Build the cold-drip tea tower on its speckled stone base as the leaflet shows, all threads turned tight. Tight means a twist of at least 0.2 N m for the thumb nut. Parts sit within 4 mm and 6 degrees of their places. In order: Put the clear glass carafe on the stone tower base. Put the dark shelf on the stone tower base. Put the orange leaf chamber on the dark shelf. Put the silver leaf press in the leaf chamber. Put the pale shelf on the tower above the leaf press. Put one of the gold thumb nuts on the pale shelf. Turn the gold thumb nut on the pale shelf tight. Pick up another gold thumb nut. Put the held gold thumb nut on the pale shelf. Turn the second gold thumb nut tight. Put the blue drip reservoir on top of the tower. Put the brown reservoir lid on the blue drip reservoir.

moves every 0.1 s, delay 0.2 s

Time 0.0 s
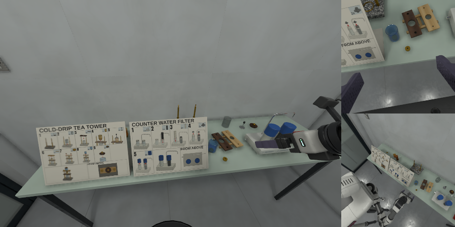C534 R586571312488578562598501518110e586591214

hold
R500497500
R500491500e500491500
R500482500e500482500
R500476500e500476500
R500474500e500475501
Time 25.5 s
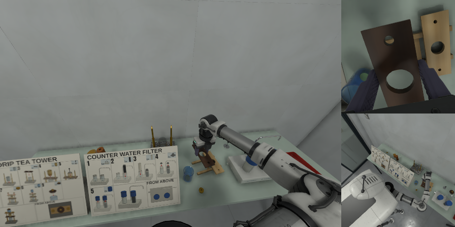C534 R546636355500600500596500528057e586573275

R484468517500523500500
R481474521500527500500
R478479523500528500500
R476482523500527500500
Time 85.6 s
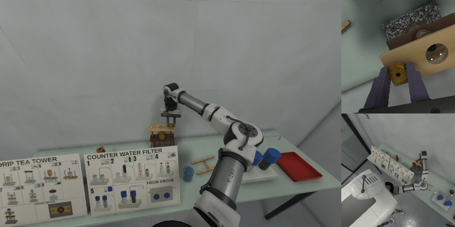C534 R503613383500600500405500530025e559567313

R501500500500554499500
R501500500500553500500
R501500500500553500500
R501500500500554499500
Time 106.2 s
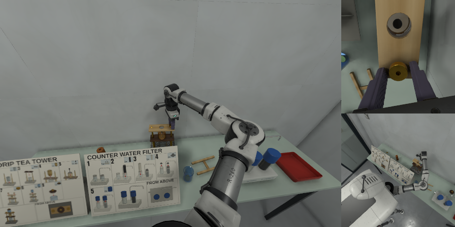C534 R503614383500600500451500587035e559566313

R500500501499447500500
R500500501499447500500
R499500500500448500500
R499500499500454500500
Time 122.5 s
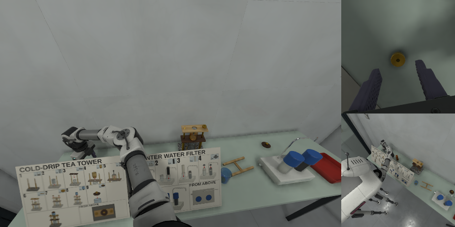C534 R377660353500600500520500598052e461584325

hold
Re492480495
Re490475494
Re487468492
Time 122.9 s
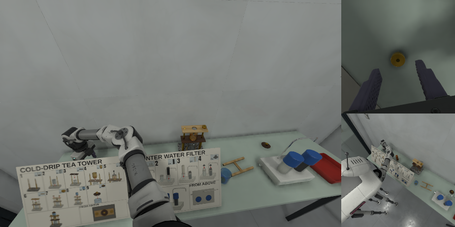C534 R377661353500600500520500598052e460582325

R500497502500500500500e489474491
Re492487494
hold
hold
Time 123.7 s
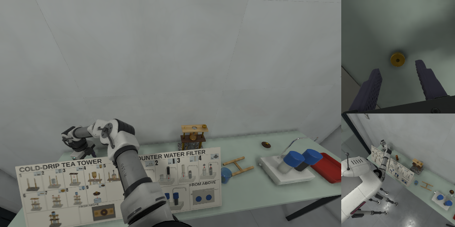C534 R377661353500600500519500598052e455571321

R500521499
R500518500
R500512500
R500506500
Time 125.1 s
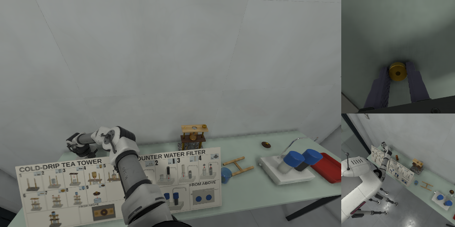C534 R377671353500600500519500598025e454579321

R500489500
R500476500
R500463500
R501457500
R500453501
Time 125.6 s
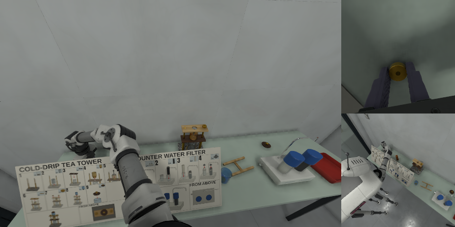C534 R377665353500600500519500598025e456573322

R500453500
R500457499
R500462500500501500500
R500471501
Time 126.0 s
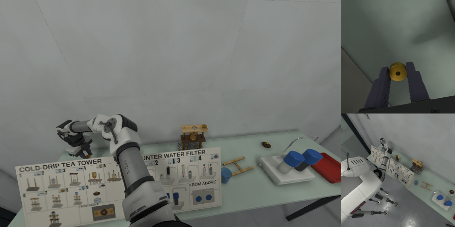C534 R377645353500600500519500598025e459563322

R500481500
R500491500
hold
hold
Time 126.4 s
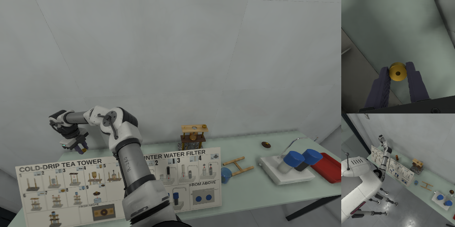C534 R377634353500600500520500598025e460558321

hold
B500498500
B500494500
B500487500
B499480500
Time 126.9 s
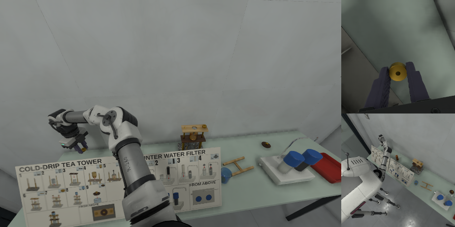C534 R377634353500600500520500598025e460558321

B499473500
B499468500
B499465501
B499462501
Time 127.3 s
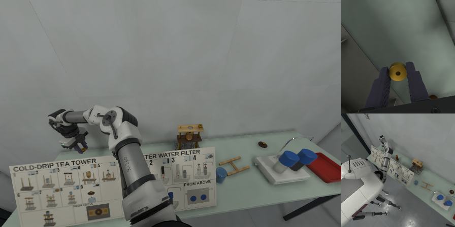C534 R377634353500600500520500598025e462558321

B499460500
B499459500
B499459500
B499461500
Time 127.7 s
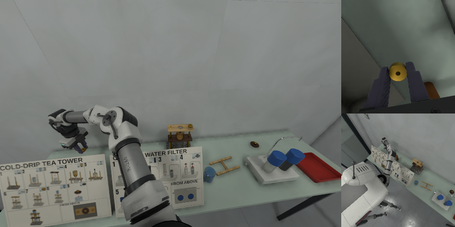C534 R377634353500600500520500598025e462558321

B500465500
B500469501
B499474501
B499479500
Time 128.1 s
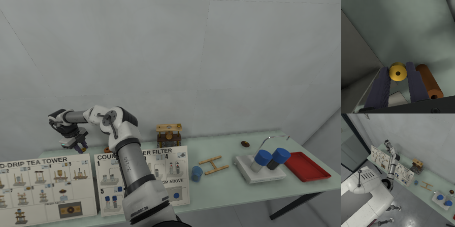C534 R377634353500600500520500598025e461558321

B500486500
B500493500
hold
hold
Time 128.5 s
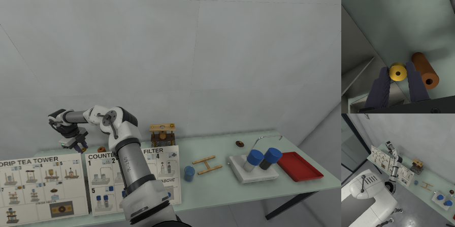C534 R377633353500600500520500598025e459558321

hold
hold
R502499501500499500500
R511496503500493500500
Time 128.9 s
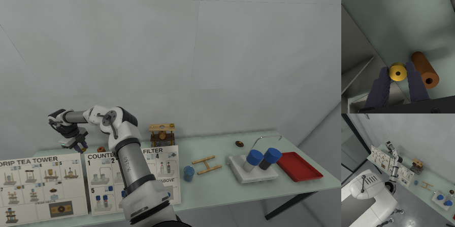C534 R377634353500600500520500598025e460558321

R522492506500487500500
R533488510499481500500
R539486512499476500500
R543485514499474500500
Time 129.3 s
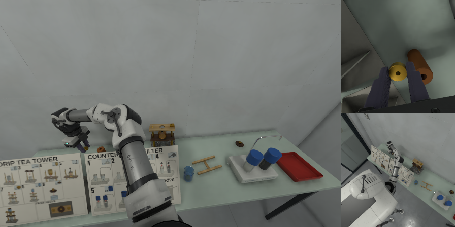C534 R383631355500600500507500600025e468555324

R544486513499474500500e542492510
R543485513500473500500e544497509
R543485513500473500500e541498507
R544485513499474499500e541502505
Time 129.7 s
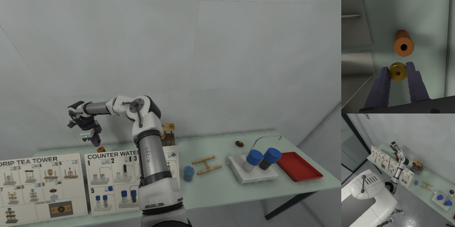C534 R401625360499600500469500595025e487551328

R544485514499474499500e541506504
R544485514500473500500
R543485514500473500500
R543485513499473499500
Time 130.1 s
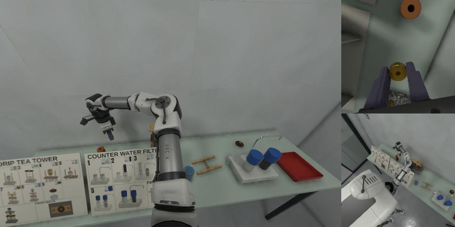C534 R420618366499600500434500575025e505551330

R543485513499473499500
R543485513500474500500
R543485513500474500500
R540487513500473500500
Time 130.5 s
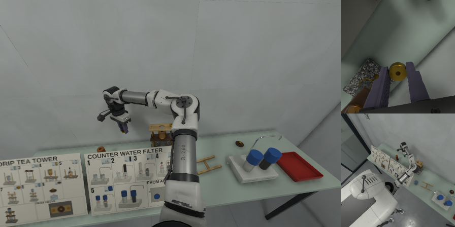C534 R439612372500600500410500543025e520550327

R537489512499473500500
R533491510499473499500
R530492509500474500500
R529494509500479500500
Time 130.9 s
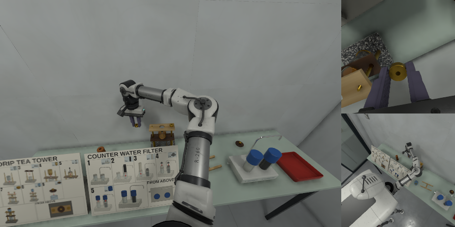C534 R456606377499600499400499505025e530551325

R529496509500486500500
R523501507500493499500
R515505505
R507505503
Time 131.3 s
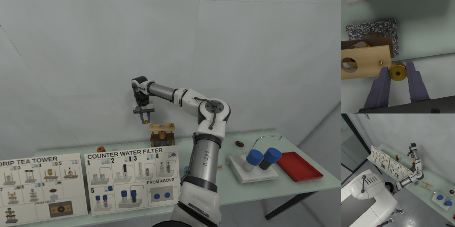C534 R468604381499600500402499478025e537552322

R502502501500500500500
hold
hold
hold
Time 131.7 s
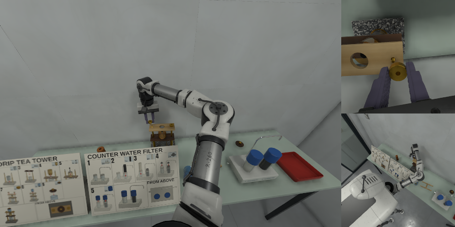C534 R471606382500600500403500477025e538553322

R504505499
R507511498
R506513498
R503511499
R500509499
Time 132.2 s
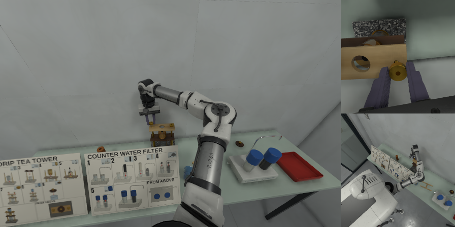C534 R473609381500600500403500477025e540554322

R500508499
R500505500
hold
hold
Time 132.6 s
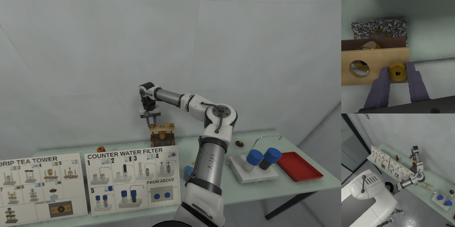C534 R473612381500600500403500477025e541556322

R500503500500514500500
R500503500500530500500
R501503500500542500500e498490498
R501503500500550500500
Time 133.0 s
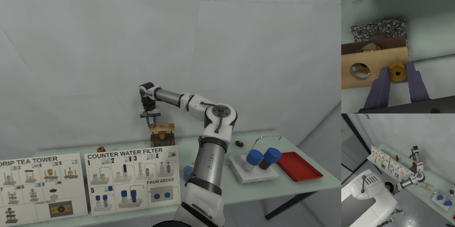C534 R473612381500600500400500498025e541555322

R501503500500554500500
R500503500500555499500e499497499
R500503500500555499500e500502501
R500502500500554499500
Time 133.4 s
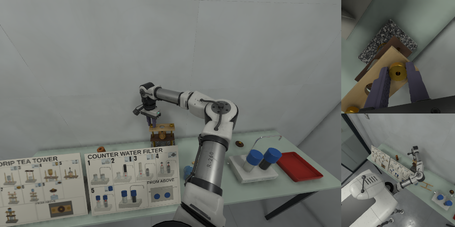C534 R473612381500600500426500567025e540551321

R500502500500554499500e500500500
R500502500500555499500e501505501
R501502500500555500500
R500502500500553500500
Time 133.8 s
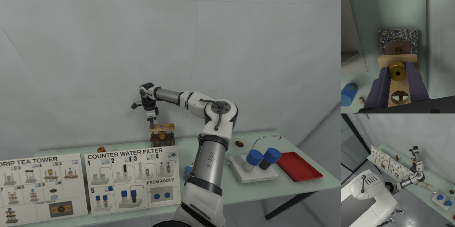C534 R473612381500600500497500600025e540552321

R500502500500546499500e499501501
R500502500500537499510
R500501500500522500500
hold
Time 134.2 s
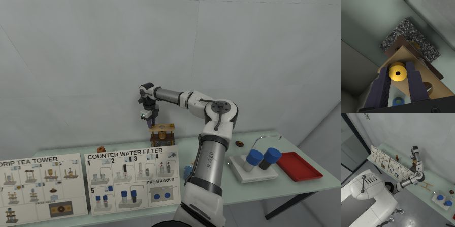C534 R473612381500600499560501580025e540551321

hold
R500501500500498499500
R500500500500485500500
R500500501500470500500
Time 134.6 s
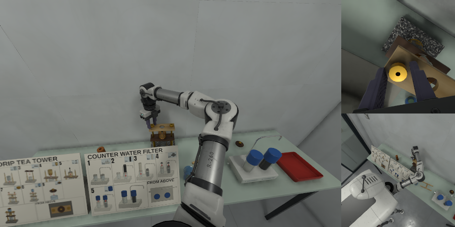C534 R473613381500600500564500577035e540551321

R501500501500457500500
R500500500500448500500
R500500499500444501500
R500500500500443501500
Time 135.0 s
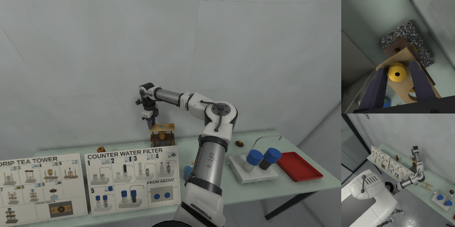C534 R473613381500600500511500599035e541554321

R500500501499444500500
R500500500499444500500
R499500500500443500500
R500500500500443500500
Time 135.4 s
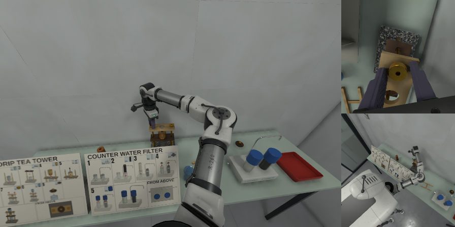C534 R473613381500600499434500575035e541559322

R500500500500443500500
R500501500499445500500
R500500500500452500500
R499500500500462501465
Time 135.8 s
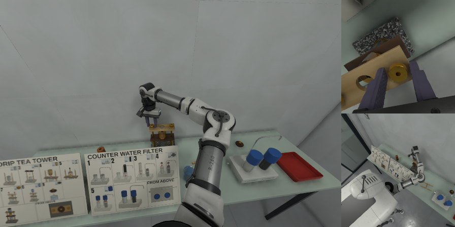C534 R473613381500600500400500501035e542562323

R500500500500478500500
R500500500500492500500
hold
hold
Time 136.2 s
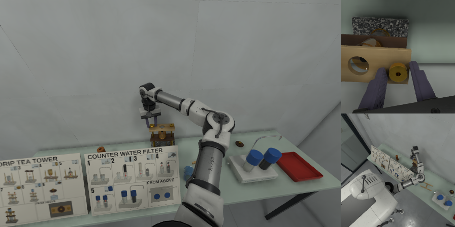C534 R473613381500600500406500465028e542564323

R500500500
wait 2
R500500500500515500500
R501500500500532500500
R501500500500545500500
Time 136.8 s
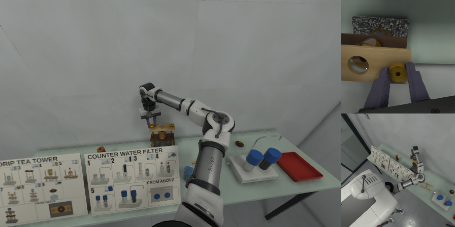C534 R473613381500600500404500473025e542563323

R501500500500552499500
R501500500500555499500
R501500500500556499500
R501500500500557499500
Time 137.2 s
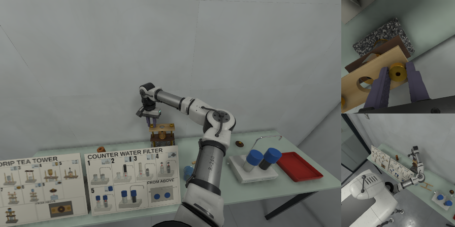C534 R473613381500600500410500544025e542561323

R501500500500557499500
R502500500500557499500
R502500500500557499500
R501500500500557499500
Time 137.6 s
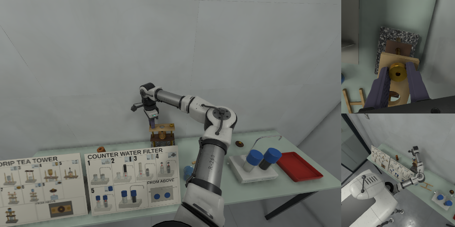C534 R473613381499600500473500596025e542557322

R501500499500555499500
R501500499500548499500
R502500499500539499510
R502500499500523499500
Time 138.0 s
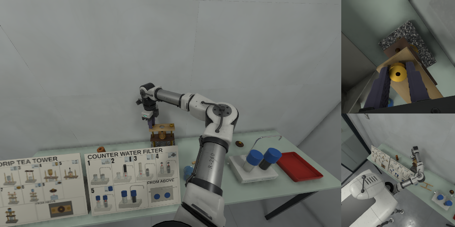C534 R473613381499600500549500587025e541553321

hold
R501500500499501499500
hold
R500500500
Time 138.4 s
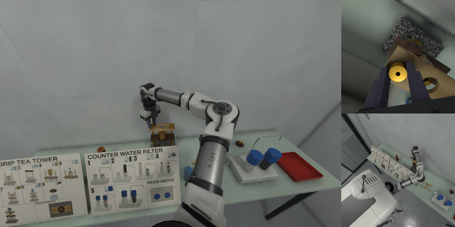C534 R474613381499600500566501575035e541552321

R500500500500497500500
R500500500500484500500
R500500500500470500500
R500500500500457500500
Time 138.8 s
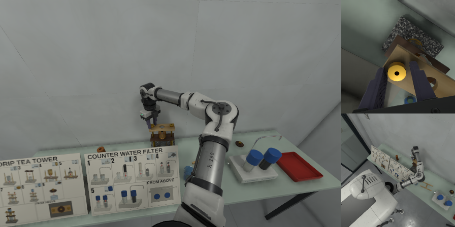C534 R474613381500600499558501581035e541553321

R500500500500448500500
R500500500500444500500
R500500501500443500500
R500500501499443500500
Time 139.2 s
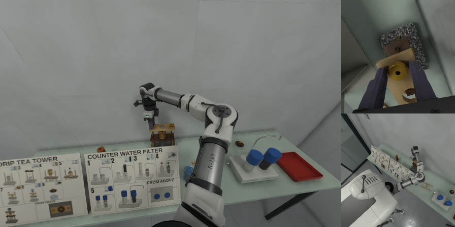C534 R474613381500600500490500600035e541556322

R499500500499443501500
R499501500499444501500
R500500500500444500500
R500500500500443500500
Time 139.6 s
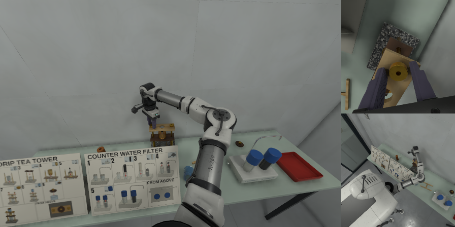C534 R474613381500600499419500559035e542561323

R499500500500444500500
R499500500500452500500
R499500500500462500465
R500500500500478500500
